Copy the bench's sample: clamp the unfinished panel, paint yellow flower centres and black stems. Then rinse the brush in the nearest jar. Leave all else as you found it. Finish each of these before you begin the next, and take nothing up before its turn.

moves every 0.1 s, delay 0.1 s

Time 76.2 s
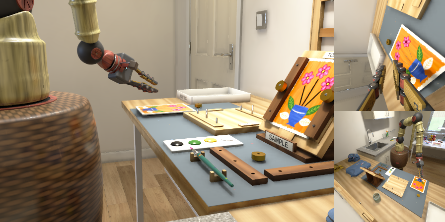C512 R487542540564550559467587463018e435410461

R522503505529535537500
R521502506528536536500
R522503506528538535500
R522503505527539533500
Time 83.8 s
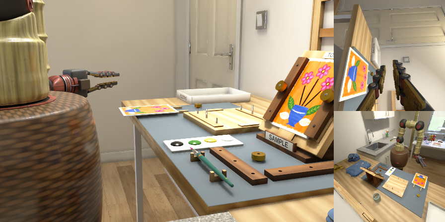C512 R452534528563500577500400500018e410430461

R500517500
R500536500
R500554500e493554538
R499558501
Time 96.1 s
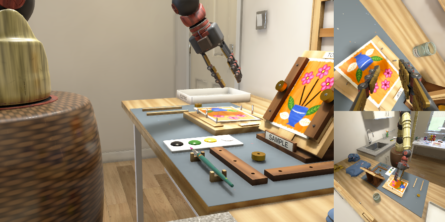C512 R551532506551585512580457458048e466396444

R500499499
hold
R500499499
hold
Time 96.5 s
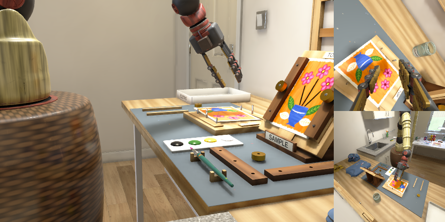C512 R551532506551585512580457458048e466396444

hold
R491505491503508507500
R481511484505516516500
R473516478506523522500
R470517476506527524500
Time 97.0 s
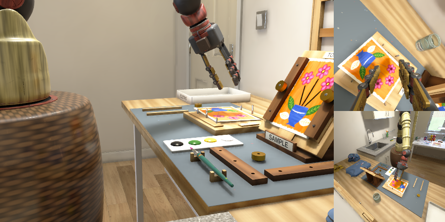C512 R549534504547588510579463451048e467395444

R467520473504531526500
R464521472501534527500
R465520474498532526500
R469516478497528522500
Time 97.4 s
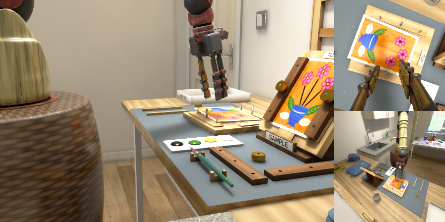C512 R535543493514599502556494417048e473395444

R480510485497519515500
R490504492
hold
hold
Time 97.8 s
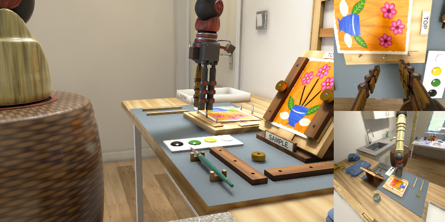C512 R526548487492600498531500405048e478398444

hold
hold
R500510497
R499521497500501501500
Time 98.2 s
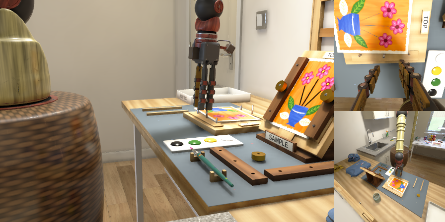C512 R526548487492600497531500405048e478398444

R499524497
R500516499
R499507499
R499500499
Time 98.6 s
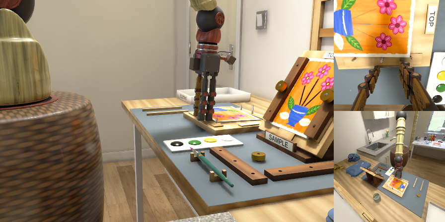C512 R526556486491600497530500405048e482403447

hold
hold
R503499500
R506499501
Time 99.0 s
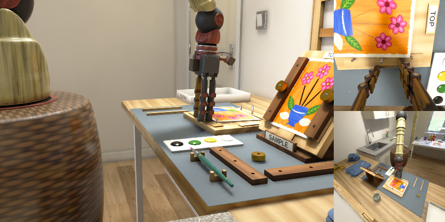C512 R526557486491600497530500405048e482403447

R508499501501500500500
R507499501
R505499501
R504499500
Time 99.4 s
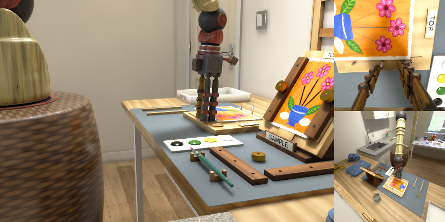C512 R528556487491600497530500405048e483404447

R502499500
hold
hold
hold
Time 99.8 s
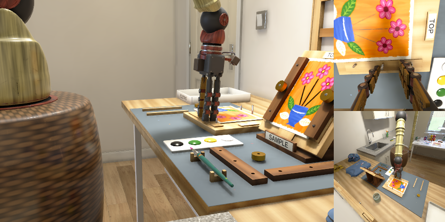C512 R529557488491600497530500405048e484405447

R498484498
R497470501502504499536
R500463515506520493500
R505468531509537489500
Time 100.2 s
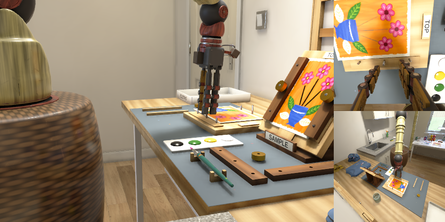C512 R529551488492600498528501404048e481401445

R509476544512548490500
R512484552513551495500
R513494554510553501500
R513502555507553506500
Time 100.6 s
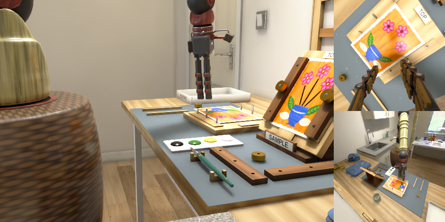C512 R532542504509599513470515406056e474396446

R511512552502553511500
R510517548499551513500
R508517540496543512500
R506513530495534509500
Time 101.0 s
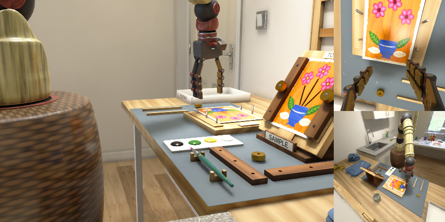C512 R538547529504600508409507460084e479409460

R502506515497520505500
R500501504
hold
hold
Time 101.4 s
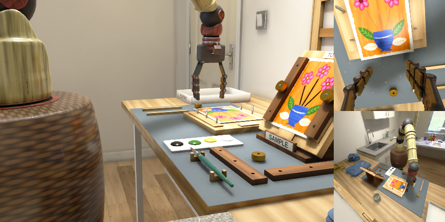C512 R539550535499600503401499483084e483419467

R500499498
hold
hold
hold
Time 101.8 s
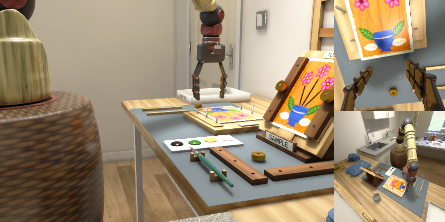C512 R539550535499600503402499483084e483419467

R500507498
R500516498
R500520496500500499500
R502515494
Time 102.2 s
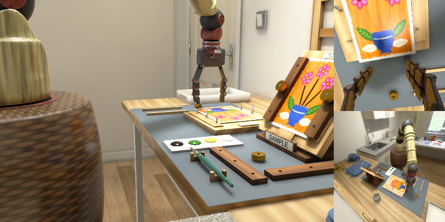C512 R539555535499600503402499482084e484421468

R502507490
R503501486
R503497486
R504498485
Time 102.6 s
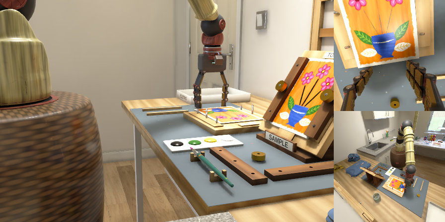C512 R540558531500600504402500483084e485422467

R504499485
R504499486
R502499491
R500497496
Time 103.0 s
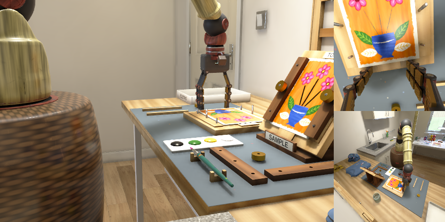C512 R542558526500600504402500483084e486420465

R499489500
R499479500
R501465494
R503458484
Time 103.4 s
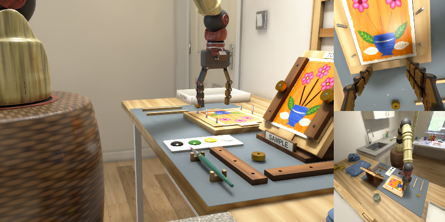C512 R542555526500600504402500483084e485418463

R508457472
R511463463
R512470464
R509476471
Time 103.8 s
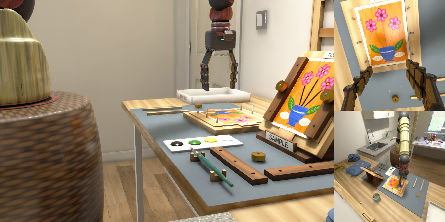C512 R544539516500600504402501482084e482407454

R504486483
hold
hold
R500499499
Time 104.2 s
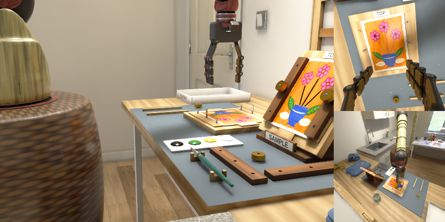C512 R547533509500600504402500482084e482402449

hold
hold
hold
hold
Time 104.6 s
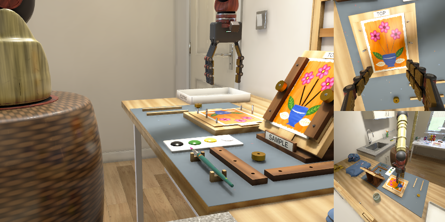C512 R547533509500600504402500482084e482402449

R498494484505513495466
R497488467511526490500
R495482449518538486500
R494481440522545486500
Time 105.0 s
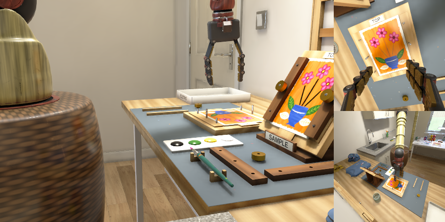C512 R547532504508599510400508500084e477396442

R494486435524548489500
R495490437524547492500
R497495450518536495500
R498497467512523498500
